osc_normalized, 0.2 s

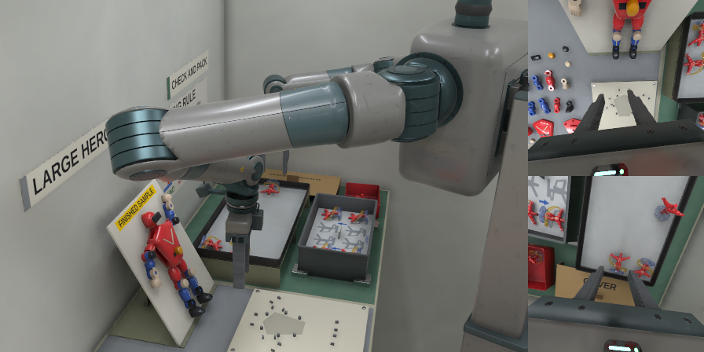R 674 -291 137, -1 0 -100, 90 44 -1, 57. L 394 259 151, 0 0 -100, 47 -89 0, 54. Base. Camera -278 1175 907, 51 -75 -41, -82 -57 2

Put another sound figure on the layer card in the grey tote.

[0.003, -0.002, 0.001, 0.000, 0.000, 0.000, 0.09, 0.000, 0.000, 0.000, 0.000, 0.000, 0.000, 0.16, 0.000, 0.000, 0.000]
